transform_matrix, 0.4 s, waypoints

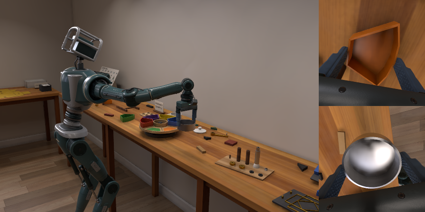R 333 -713 1048, 0 1 -100, -100 1 0, 97. L 482 599 910, -1 0 -100, 100 0 -1, 85. Base. Camera -667 -1867 1530, 56 79 -25, 82 -58 0
right matrix: -0.006 -1.000 0.000 0.333 -1.000 0.006 0.006 -0.713 -0.006 0.000 -1.000 1.048; gripper: 0.097
left matrix: 0.005 1.000 -0.009 0.482 1.000 -0.005 0.002 0.599 0.002 -0.009 -1.000 0.910; gripper: 0.085
base: 0.000 0.000 0.000

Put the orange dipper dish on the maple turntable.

right matrix: -0.006 -1.000 0.000 0.333 -1.000 0.006 0.006 -0.713 -0.006 0.000 -1.000 1.049; gripper: 0.087
left matrix: 0.085 0.996 -0.006 0.476 0.996 -0.085 0.004 0.560 0.004 -0.007 -1.000 0.984; gripper: 0.075
